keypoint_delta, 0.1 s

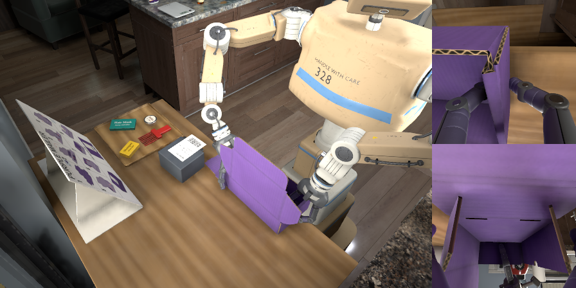R 98 811 663, 47 71 -53, 75 -1 66, 126, tips 0 -91 136, 0 90 137. L 243 808 496, -31 95 -9, 63 14 -76, 4, tips 0 13 145, 0 -8 145. Base. Camera 830, 0 71 71, 100 -1 0

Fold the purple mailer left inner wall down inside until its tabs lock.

R501500499t500500500i500500500 L511503487480496526486493518t500489495i500517491 B500500500
